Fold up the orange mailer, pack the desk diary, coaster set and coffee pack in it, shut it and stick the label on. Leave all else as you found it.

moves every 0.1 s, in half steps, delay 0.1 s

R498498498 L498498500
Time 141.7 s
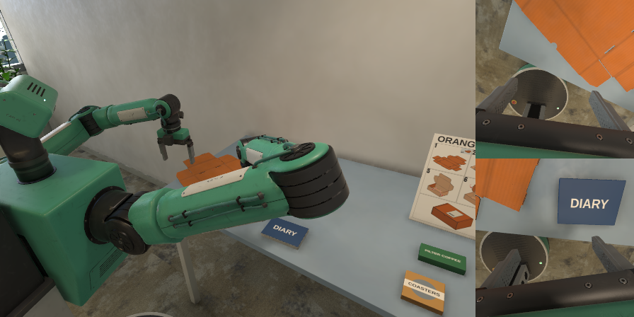C529 R505650425500600499593500464110e525564339 L435631483500600500593500464110e348594509

R498496498 L498496500
R498490500e502492504 L496490498e502494500
R498480500e502482504 L496482498e500484500
R496472498e502474504 L496474498e502476500
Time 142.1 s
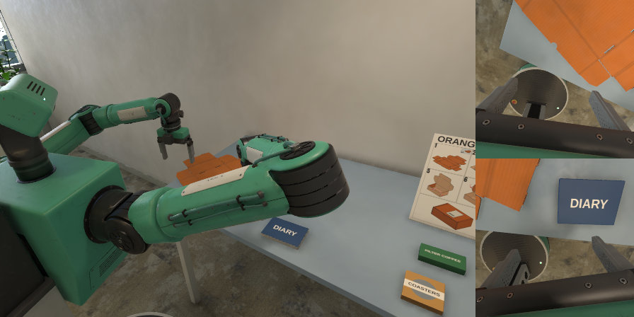C529 R505648425500600499593500464110e525563339 L435629483500600500593500464110e348593509

R496466498e502468502 L498466498e502470500
R498460498e502464502 L498460500e502462500
R498452498e500460502 L498452500e502458500
R498448498e500458500 L496448498e502456498
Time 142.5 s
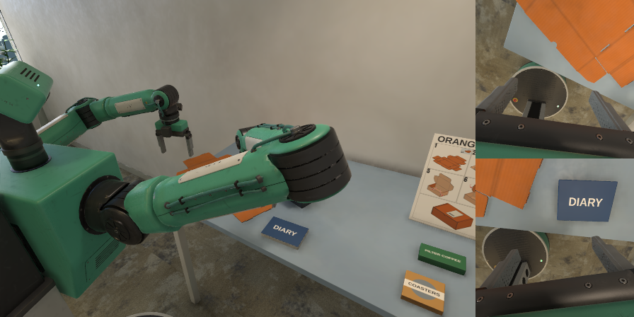C529 R505640425500600499593500464110e525556339 L435621483500600500593500464110e348586509

R498450498e500458502 L496452498e502458500
R496454498e502458504 L498454500e502458500
R496456500e502460504 L498456500e502458500
R498460500e502464504 L498460498e502462500
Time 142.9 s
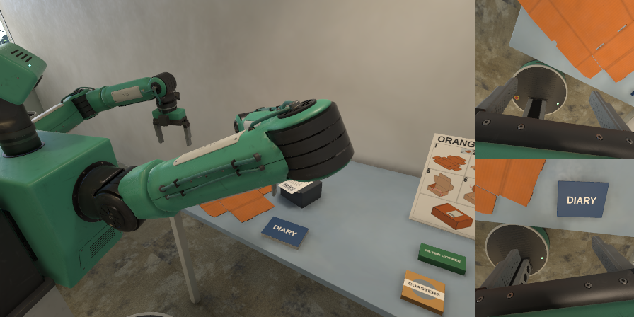C529 R505631425500600499593500464110e524547339 L435612483500600500593500464110e348576509

R498464498e502466504 L496464498e502466500
R498460498e502464502 L496460498e502464500
R498458498e502462504 L498460500e502464500
R498460498e502462504 L498460500e502464500
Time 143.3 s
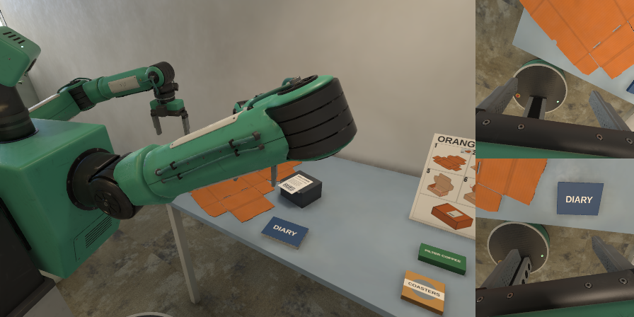C529 R505622425500600499593500464110e524538339 L435603483500600500593500464110e348568509

R496462498e502462504 L496462498e502464500
R496458498e502462504 L496458498e502462500
R498456500e502462504 L498458498e502460500
R498460500e502462504 L498460498e502462500
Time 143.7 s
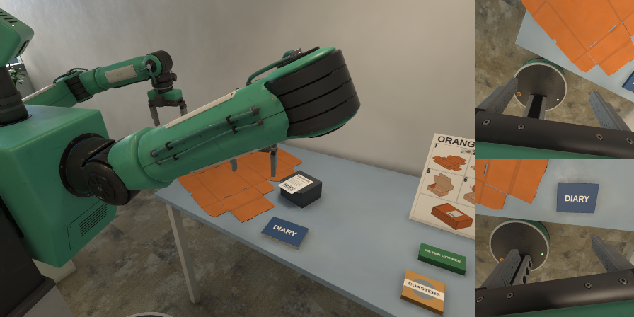C529 R505613425500600499593500464110e524529339 L435593483500600500593500464110e348559509

R498462498e502464504 L496462500e502464500
R496460498e502464502 L496462500e502464500
R496460498e502464504 L496462500e502464500
R498462498e504464504 L498462498e502464500
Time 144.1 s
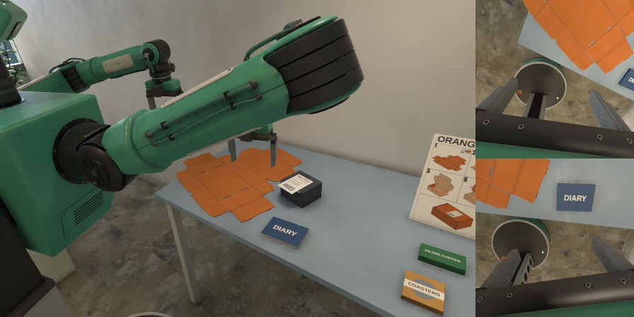C529 R505605425500600499593500464110e524521339 L435586483500600500593500464110e348550509

R498456498e502460504 L498456498e502460500
R496458498e502460504 L496458498e502460500
R496456498e502460504 L496456498e502460500
R496456498e502460504 L496458500e502462500
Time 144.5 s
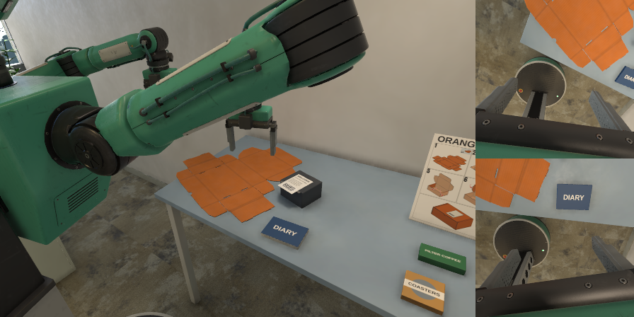C529 R505595425500600499593500464110e524512339 L435576483500600500593500464110e348541509

R498456500e502460504 L498458500e502460500
R498458498e502462504 L498458498e502462500
R498458498e502460504 L496456498e502462500
R496458498e502460504 L496456498e502460500
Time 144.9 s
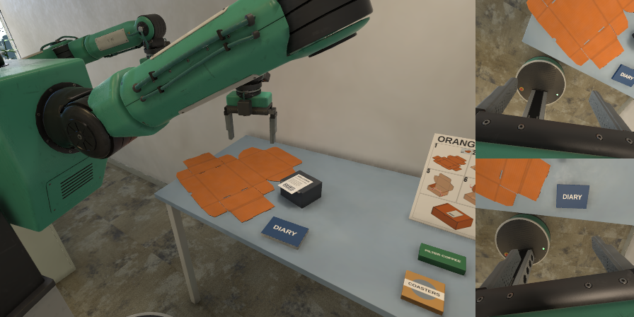C529 R505587425500600499593500464110e524503339 L435568483500600500593500464110e348532509

R496458498e502462504 L496460500e502462500
R496462498e504464504 L496464500e502464500
R498468498e505464508 L496468498e502466500
R498476498e503472508 L498476498e502474500
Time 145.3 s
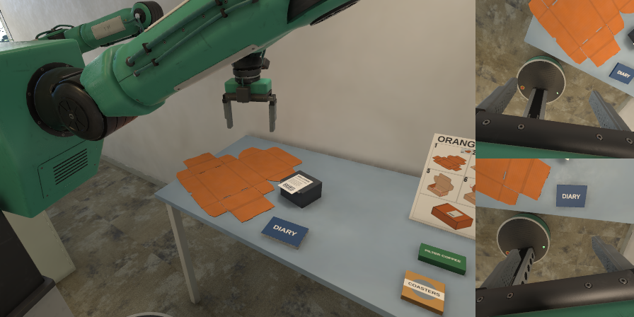C529 R505578425500600499593500464110e525494339 L435559483500600500593500464110e348524509

R498484500e501484506 L498486500e502486500
hold
hold
R496496498 L496496498
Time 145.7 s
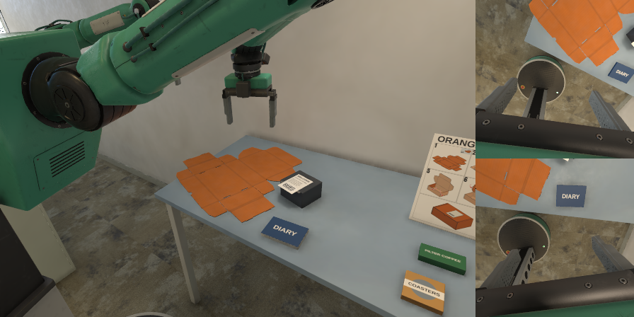C529 R505576425500600499593500464110e525490340 L435557483500600500593500464110e348520509

hold
hold
hold
L496498496498500498500
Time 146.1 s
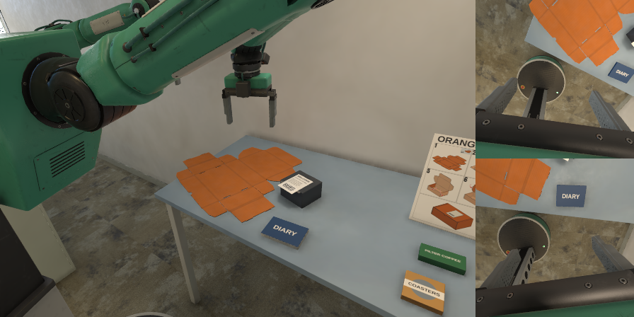C529 R505575425500600499593500464110e525490339 L435556483500600500593500464110e348520509

L499500492494498498500
L501504486490494495500e498510502
L502504476485492493500e492510503
L505504468477488490500e486512505
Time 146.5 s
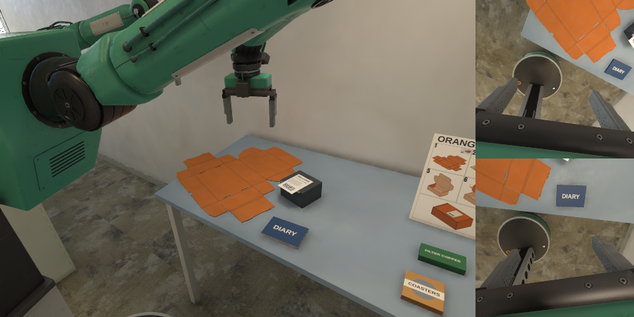C529 R505575425500600499593500464110e525490339 L436557481503600494594496466110e347521509

L507502460471484488500e481522506
L508500456465482487500e481530506
L508494451457478486500e479534506
L511486447451472486500e475534506
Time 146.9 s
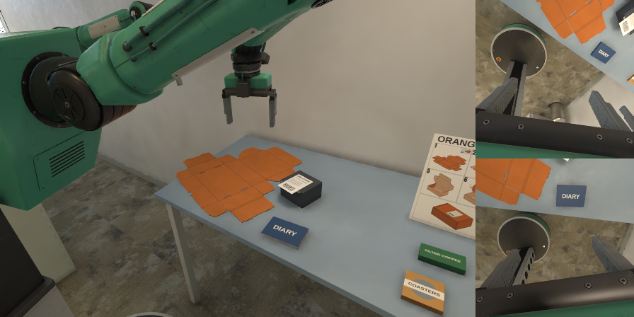C529 R505575425500600499593500464110e525490339 L438558472514595472596481482110e343525511

L513478445445468487500e467536507
L515466445439464489500e467544505
L514452453432460492500e461544505
L515440463426458496500e460544503
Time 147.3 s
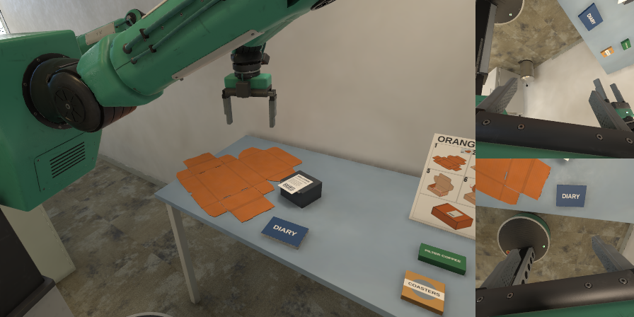C529 R505576425499600499593500464110e525490339 L442554462530577444595472512110e336533512

L514430477418456499500e456552500
L514422495411452503500e450556498
L512418519407450508500e446556495
L510418543401452512500e449558492
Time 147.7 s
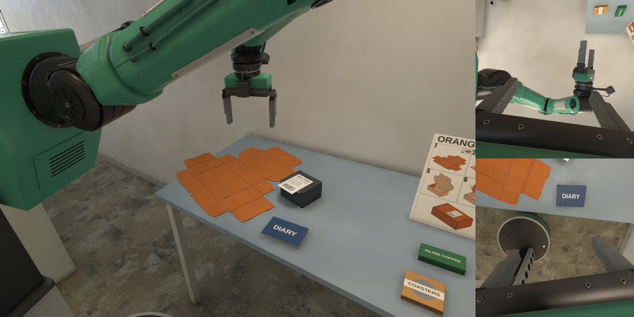C529 R505575425499600499593500464110e525490339 L446537457557529423580499560110e326543512

L506426569394452515500e447560487
L500440594390452519500e441556485
L494460618386454522500e441556481
L487488635384456524500e440552479
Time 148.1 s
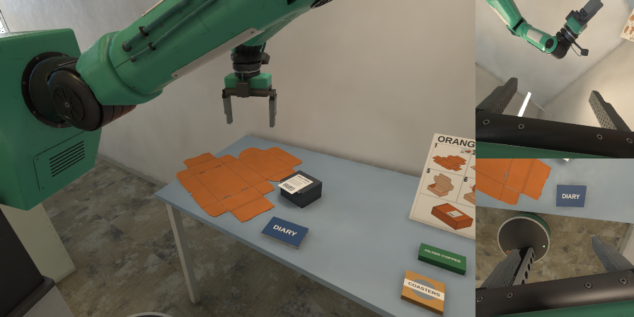C529 R505575425499600499593500464110e525490339 L448522475582484446552561560110e313554510

L476520642382456524500e438550475
L464552645379456526500
L452584640377456526500
L439612627379456526500
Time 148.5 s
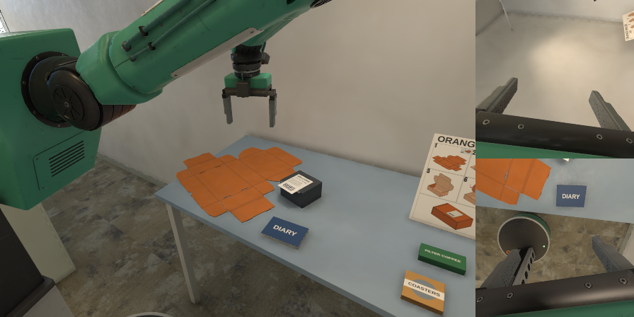C529 R505575425499600499593500464110e525490339 L443527503596474491527596505110e299564505

L429634606385456526500
L417646585393454527500e447532465
L406654564401454528500e451528466
L400652542411454531500e455526466
